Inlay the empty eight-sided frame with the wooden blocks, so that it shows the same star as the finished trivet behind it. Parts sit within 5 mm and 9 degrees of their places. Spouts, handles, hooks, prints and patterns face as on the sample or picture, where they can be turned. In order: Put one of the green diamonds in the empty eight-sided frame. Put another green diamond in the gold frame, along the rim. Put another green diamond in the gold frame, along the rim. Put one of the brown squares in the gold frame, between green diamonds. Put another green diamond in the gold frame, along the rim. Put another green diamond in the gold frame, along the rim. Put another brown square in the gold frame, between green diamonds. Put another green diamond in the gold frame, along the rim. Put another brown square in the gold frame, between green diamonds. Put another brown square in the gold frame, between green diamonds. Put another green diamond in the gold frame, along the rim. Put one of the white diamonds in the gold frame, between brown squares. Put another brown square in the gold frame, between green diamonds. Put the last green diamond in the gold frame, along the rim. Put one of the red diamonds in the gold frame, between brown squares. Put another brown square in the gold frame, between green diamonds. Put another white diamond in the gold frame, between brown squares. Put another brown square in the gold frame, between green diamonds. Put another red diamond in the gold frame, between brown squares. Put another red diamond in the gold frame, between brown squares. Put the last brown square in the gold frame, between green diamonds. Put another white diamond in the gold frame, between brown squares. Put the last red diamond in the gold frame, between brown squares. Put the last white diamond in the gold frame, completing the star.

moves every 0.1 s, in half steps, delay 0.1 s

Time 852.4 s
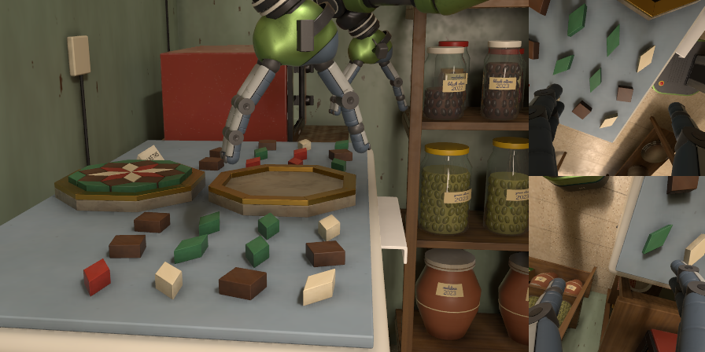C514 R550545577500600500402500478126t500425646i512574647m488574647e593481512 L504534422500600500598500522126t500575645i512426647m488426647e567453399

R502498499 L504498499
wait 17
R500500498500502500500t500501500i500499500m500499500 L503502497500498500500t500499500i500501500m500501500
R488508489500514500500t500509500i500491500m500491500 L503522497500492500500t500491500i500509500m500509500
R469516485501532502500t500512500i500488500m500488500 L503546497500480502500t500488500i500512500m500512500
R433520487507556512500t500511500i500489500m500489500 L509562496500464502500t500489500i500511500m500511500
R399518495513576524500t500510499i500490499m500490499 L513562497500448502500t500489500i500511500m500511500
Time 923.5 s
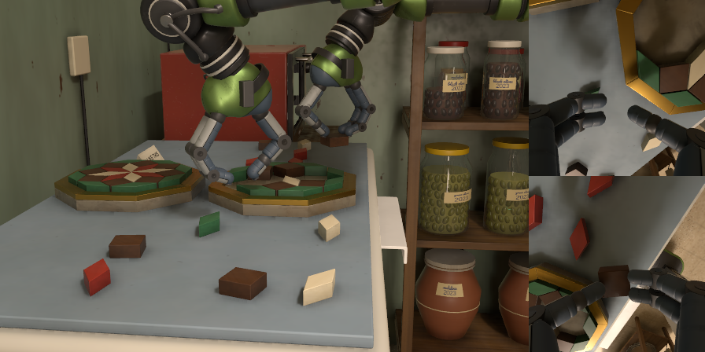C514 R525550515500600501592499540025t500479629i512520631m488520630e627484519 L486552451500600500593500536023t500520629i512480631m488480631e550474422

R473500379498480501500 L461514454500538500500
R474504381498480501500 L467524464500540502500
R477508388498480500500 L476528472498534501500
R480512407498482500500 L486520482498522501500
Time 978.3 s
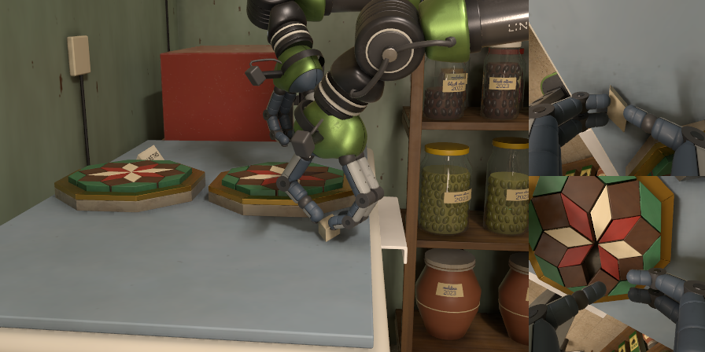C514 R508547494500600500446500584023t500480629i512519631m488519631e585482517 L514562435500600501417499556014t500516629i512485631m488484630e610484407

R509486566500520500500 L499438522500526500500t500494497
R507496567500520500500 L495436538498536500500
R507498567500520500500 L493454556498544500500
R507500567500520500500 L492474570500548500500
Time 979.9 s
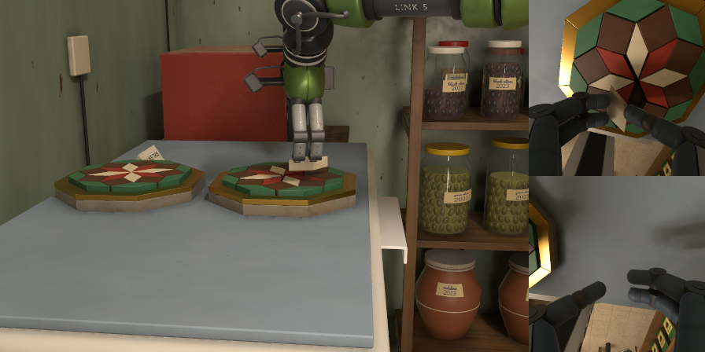C514 R513542538500600500491500600023t500479629i512519631m488519631e592484526 L509551477500600499499501600014t500516629i512485631m488484631e583485416

R503498523 L500512527502524500500
hold
hold
hold
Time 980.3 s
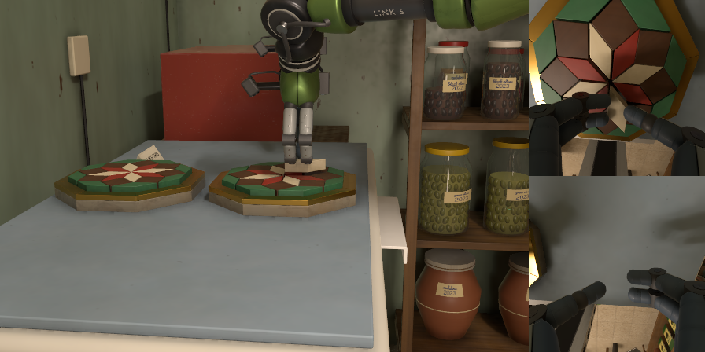C514 R513542544500600500498500600023t500479629i512519631m488519631e592484527 L509553484500600500516500599014t500516629i512485631m488484631e578484420

hold
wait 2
R500498498 L500500498
R501498496
hold
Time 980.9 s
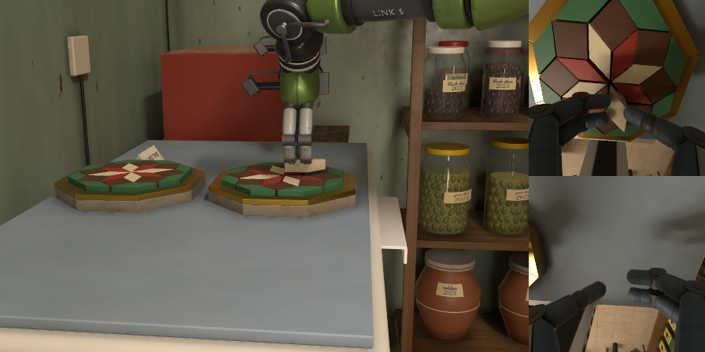C514 R513542544500600500498500600023t500479629i512519631m488519631e592483527 L509553484500600500516500599014t500516629i512485631m488484631e578484420

hold
hold
hold
L501500496500498500500
L501502496500494500500
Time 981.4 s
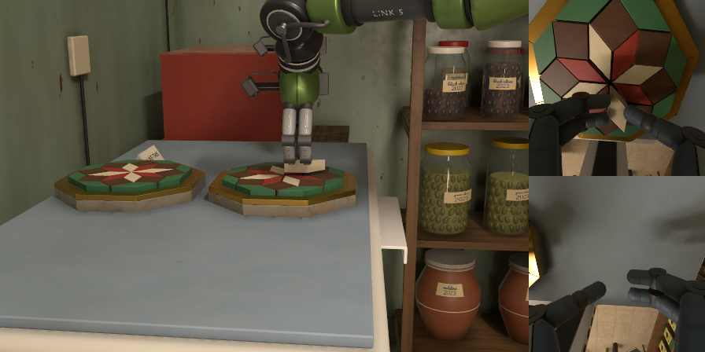C514 R513542543500600500498500600023t500479629i512519631m488519631e592483527 L509553484500600500516500599014t500516629i512485631m488484631e578484420

L501506496
L502508499
L502512499
L502516499
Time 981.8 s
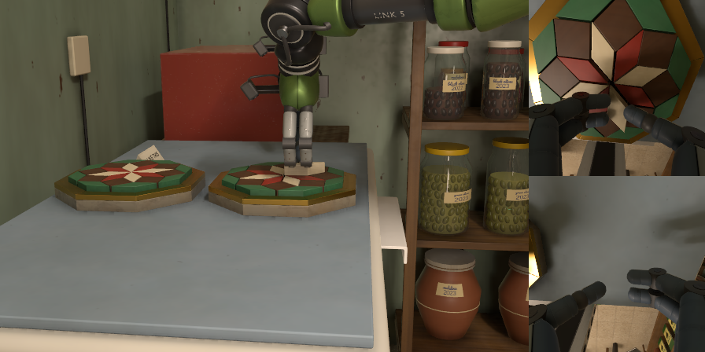C514 R513542543500600500498500600023t500479629i512519631m488519631e592483527 L509554483500600500513500599014t500516629i512485631m488484631e578484420

L504516499
L508514502
hold
hold
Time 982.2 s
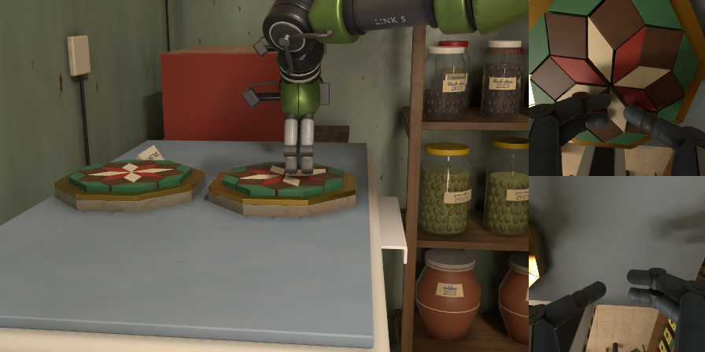C514 R513542543500600500498500600023t500479629i512519631m488519631e592483527 L509557483500600500513500599014t500516629i512485631m488484631e578484420

hold
hold
L502498499t500496498i500504498m500503499
L502496499t500499499i500501499m500501499
L502492499t500501500i500499500m500499500
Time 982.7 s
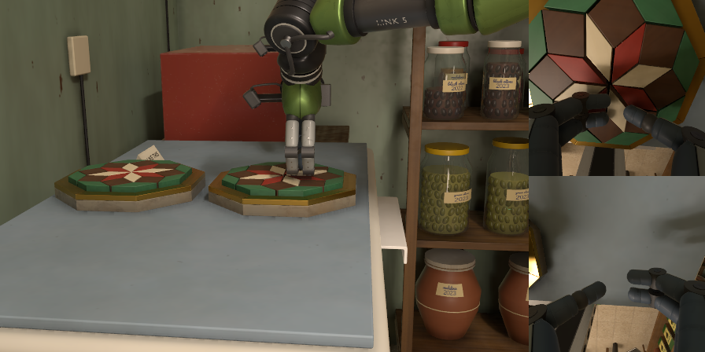C514 R513542543500600500498500600023t500479629i512519631m488519631e592483527 L509557484500600500513500599014t500516629i512485631m488484631e578484420

L500488498t500502500i500498500m500498500
L500480492t500504500i500496500m500496500
L498470483i500496500
L491454457
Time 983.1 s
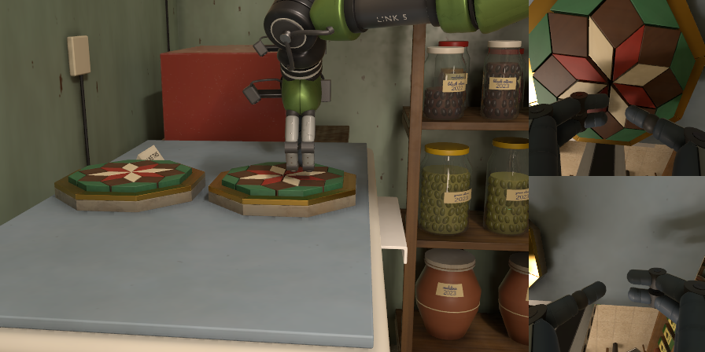C514 R513542544500600500498500600023t500479629i512519631m488519631e592483527 L509555483500600500513500599019t500519629i512482631m488482631e579484420

L486444435500500502500
L485454431
L488474444
L494492466500500500500
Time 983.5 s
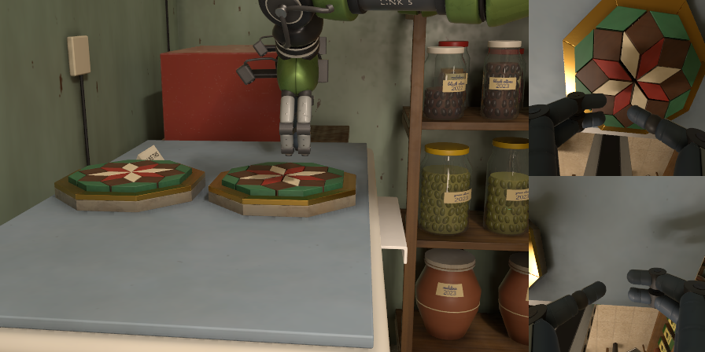C514 R513542543500600500498500600023t500479629i512519631m488519631e592483527 L507547474499600500513500599023t500520629i512480631m488480631e581485417

hold
hold
hold
Rt500496500i500504500m500504500 L496490474t500505501i500496500m500496500
